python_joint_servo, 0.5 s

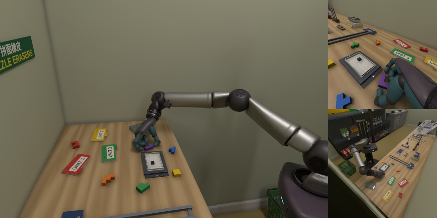R joints 31 75 66 46 -14 76 -43, 670 58 0, -39 32 -86, 57 82 4, 31, tips 16 16 107, 16 79 107, 6 44 74, -10 41 66, -21 39 60. Torso joints 546. Base. Camera 361 713 512, 32 -85 -41, -93 -37 4
arm.servo_j([0.534, 1.309, 1.158, 0.798, -0.249, 1.331, -0.756])
arm.gripper.move(0.031)
arm.move_thumb(0.016, 0.016, 0.107)
arm.move_index(0.016, 0.079, 0.107)
arm.move_middle(0.006, 0.044, 0.074)
arm.move_ring(-0.010, 0.041, 0.066)
arm.move_little(-0.021, 0.039, 0.060)
torso.move(0.546)
base.move(0.000, 0.000, 0.000)

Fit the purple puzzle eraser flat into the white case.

arm.servo_j([0.535, 1.309, 1.158, 0.799, -0.248, 1.329, -0.757])
arm.gripper.move(0.022)
arm.move_thumb(0.017, 0.022, 0.106)
arm.move_index(0.017, 0.072, 0.107)
arm.move_little(-0.021, 0.040, 0.059)
